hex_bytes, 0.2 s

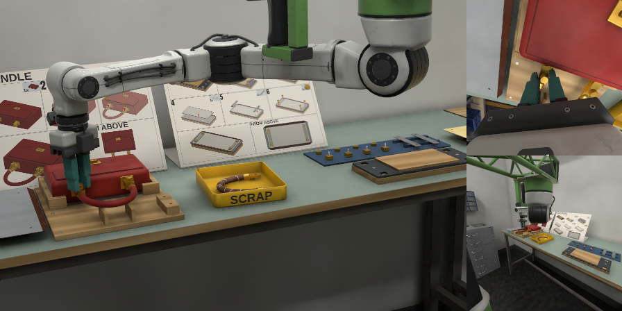R -353 507 1545, 0 100 0, 63 0 78, 20. Base. Camera 563, -1 28 96, 100 4 0

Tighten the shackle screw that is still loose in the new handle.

800800800800800800FEF800800800
